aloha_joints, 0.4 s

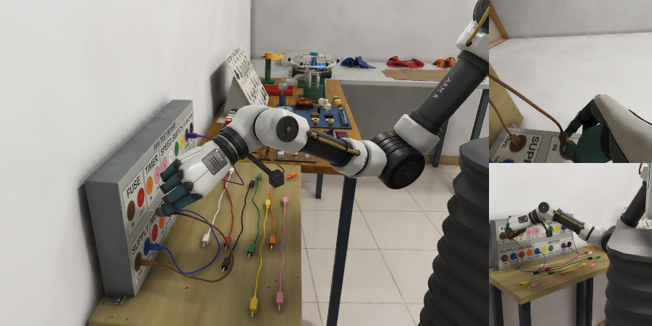R joints 22 13 96 28 -53 -70, 638 -292 173, 69 -34 -64, 55 82 16, 1, tips 14 34 125, 16 56 126, 7 45 64, -10 42 56, -22 41 52. Torso joints 396. Base. Camera 752 303 532, -37 -83 -42, -91 41 0
[0.388, 0.230, 1.671, 0.493, -0.920, -1.225, 0.01, 0.014, 0.034, 0.125, 0.016, 0.056, 0.126, 0.007, 0.045, 0.064, -0.010, 0.042, 0.056, -0.022, 0.041, 0.052, 0.396, 0.000, 0.000, 0.000]

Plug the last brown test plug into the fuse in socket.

[0.441, 0.268, 1.594, 0.607, -0.908, -1.299, 0.00, 0.016, 0.047, 0.121, 0.018, 0.042, 0.121, 0.006, 0.044, 0.063, -0.011, 0.042, 0.056, -0.021, 0.041, 0.052, 0.396, 0.000, 0.000, 0.000]
